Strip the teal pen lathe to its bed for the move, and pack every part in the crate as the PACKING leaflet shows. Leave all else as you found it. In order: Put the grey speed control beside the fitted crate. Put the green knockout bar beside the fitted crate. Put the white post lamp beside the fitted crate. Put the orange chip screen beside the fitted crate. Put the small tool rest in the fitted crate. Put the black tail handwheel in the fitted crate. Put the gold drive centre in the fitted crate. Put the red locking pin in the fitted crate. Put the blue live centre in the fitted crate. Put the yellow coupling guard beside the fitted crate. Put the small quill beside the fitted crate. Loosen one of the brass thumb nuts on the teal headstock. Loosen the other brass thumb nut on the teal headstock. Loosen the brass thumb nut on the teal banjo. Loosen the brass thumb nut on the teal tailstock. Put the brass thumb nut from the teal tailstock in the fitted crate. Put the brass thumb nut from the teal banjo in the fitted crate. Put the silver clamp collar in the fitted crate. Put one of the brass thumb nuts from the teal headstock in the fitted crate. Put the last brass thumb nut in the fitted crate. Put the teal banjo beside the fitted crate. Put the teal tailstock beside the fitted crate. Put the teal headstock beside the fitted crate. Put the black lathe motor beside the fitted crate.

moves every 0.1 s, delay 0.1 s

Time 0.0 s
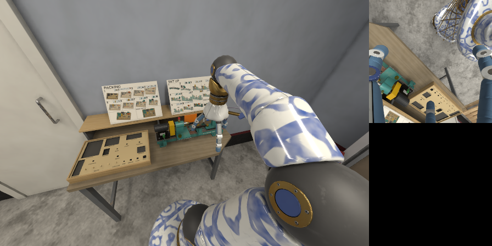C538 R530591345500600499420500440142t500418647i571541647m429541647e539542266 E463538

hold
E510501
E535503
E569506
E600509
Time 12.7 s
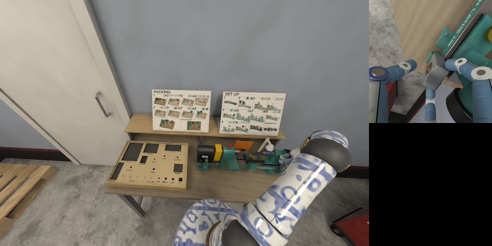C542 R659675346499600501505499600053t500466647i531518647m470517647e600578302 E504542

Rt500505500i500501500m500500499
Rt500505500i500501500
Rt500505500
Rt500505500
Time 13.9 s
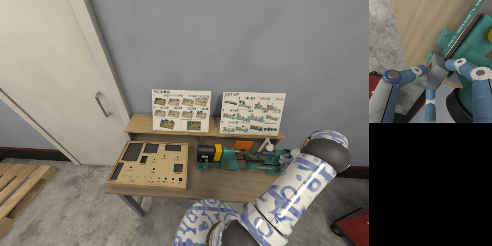C542 R659675346499600501505499600041t500485647i530518647m470517646e600578302 E504542

Rt500505500
Rt500505500
Rt500505500
Rt500505497i492495498m507496498
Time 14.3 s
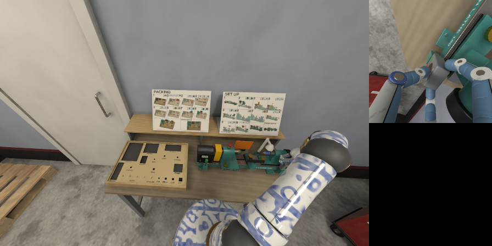C542 R659675346499600501505499600037t500491647i530518647m470518646e600578302 E504542

Rt500516489i476486489m523486490
Rt500525481i463479478m536479479
Rt500527479i461478474m539479475
Rt500526480i462479476m538480476
Rt500525481i462480476
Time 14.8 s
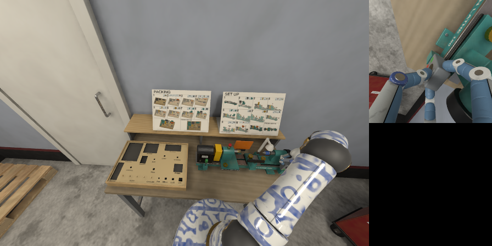C542 R659675346499600501505499600029t500495644i527515645m472515645e600578302 E504542

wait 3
R500498500
R500497500
R500496500
R500492500
R500487500
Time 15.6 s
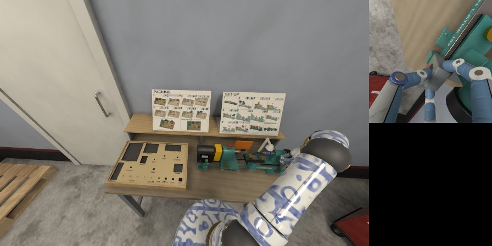C542 R659673346499600501505499600029t500495644i527515645m472515645e600577301 E504542

R500481500t500524482i461481476m539481476
R500478499
R500479499
R500484499
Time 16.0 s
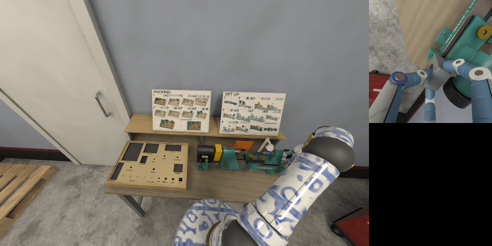C542 R659665346499600501505499600029t500495644i527516645m472515645e598574300 E504542

R500491500
hold
hold
hold
R497499489t500520487i466483481m535485481
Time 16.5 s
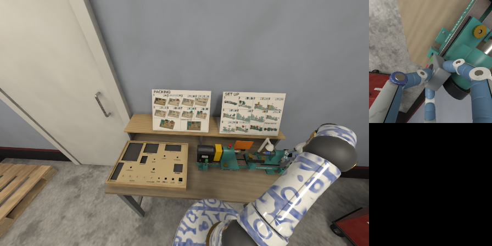C542 R659663346499600501505499600029t500495644i527516645m472515645e598573300 E504542

R493499477t500517489i469485484m532487484
R481499468t500515491i471487486m530488486
R467500469t500514492i472488488m528489488
R454499480t500513493i474489489m527490489
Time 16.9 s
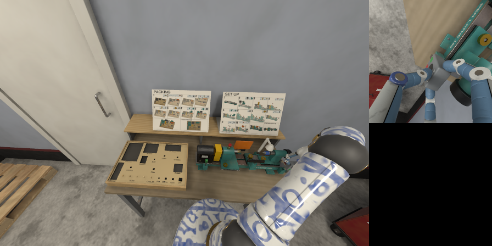C542 R655663338499600501505499600030t500495644i528516646m472516645e595566295 E504542

R447499493500499500500t500512493i474490489m526491489
R444500502t500511493i475490489m525491489
R443500505500500501500t500511494i475491490m525491490
R444499505t500510494i476491490m524491490
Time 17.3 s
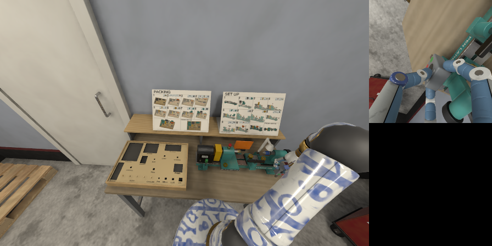C542 R634663333500600502504498600030t500495645i528516646m472516646e582554290 E504542

R444499505500500501500
R444500505m524492490
R444500505i476492490
R444500505501500501500t500509495
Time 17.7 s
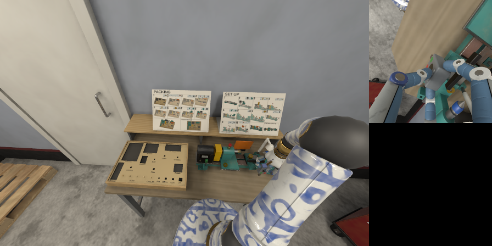C542 R607663335500600502505498600030t500495645i528516646m472516646e567545288 E504542

R444499506
R444499505
R444500505
R444500505
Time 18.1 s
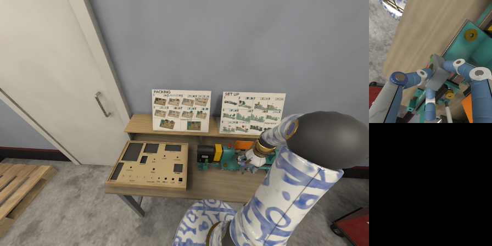C542 R586663337500600503505497600030t500495645i528516646m472516646e559542286 E504542

R444500505
R444500505
R444500505501500501500
R444499505
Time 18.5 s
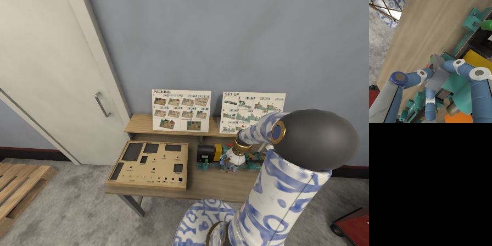C542 R560664339500600503505497600030t500495645i528516646m472516646e548540284 E504542

R444499504
R444500505t500508496
R443500505
R443500505501500501500
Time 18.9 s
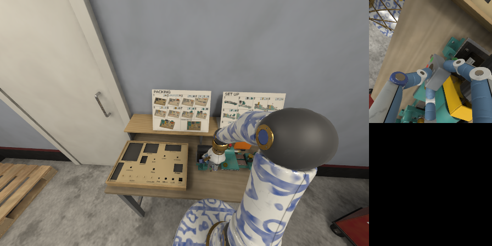C542 R539664341500600503505497600030t500495645i528516646m472516646e543540285 E504542

R444500504
R444500505
R444500505
R443500505
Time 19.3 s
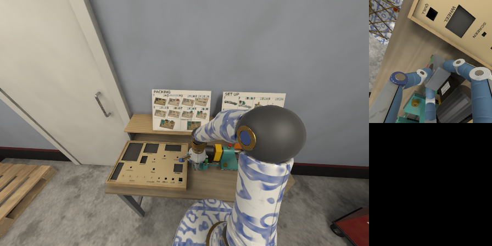C542 R515664343500600504505496600031t500494645i528516646m472516646e536542289 E504542

R444499504
R445499504501500501500
R444500504
R444500505
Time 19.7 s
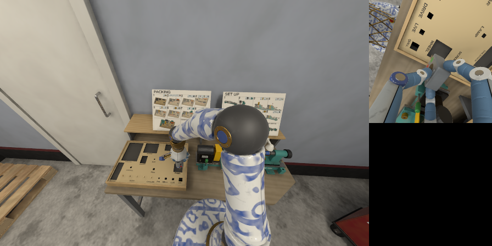C542 R488664345500600505505495600031t500494645i528516646m472516646e524547296 E504542

R444500505t500507496i475492490m525492489
R445499504
R445499504
R445500504501500501500
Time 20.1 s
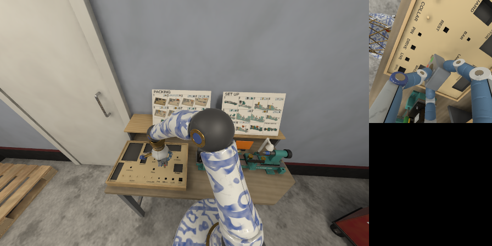C542 R467664347500600505505495600031t500494645i528516646m472516646e515552300 E504542

R444500505e471523511
R444500505t500507497i475493490e470525511
R445500504501500501500e468528508
R445500504m525493490e467532505
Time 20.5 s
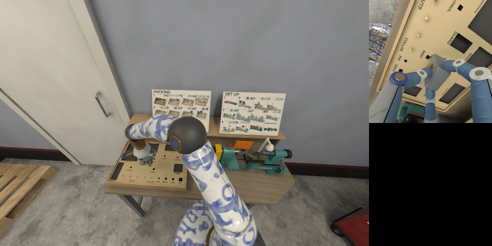C542 R440665349500600505505495600031t500494645i528516646m472516646e498565305 E504542

R446499504e466536504
R450499505e466539504
R456501504
R470506503501500501500
